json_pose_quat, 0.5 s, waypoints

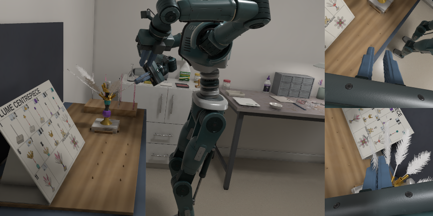R 355 215 281, 71 62 -33, 57 -24 78, 1. L 325 490 408, 24 -51 -83, -90 -44 1, 18. Base. Camera 318 1445 548, -7 -95 -30, -99 4 11
{"right": {"position": [0.355, 0.215, 0.281], "rotation": [0.075, 0.537, 0.613, 0.574], "gripper": 0.001}, "left": {"position": [0.325, 0.490, 0.408], "rotation": [0.158, 0.812, -0.504, 0.248], "gripper": 0.018}, "base": [0.000, 0.000, 0.000]}

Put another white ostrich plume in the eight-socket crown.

{"right": {"position": [0.363, 0.210, 0.273], "gripper": 0.000}}
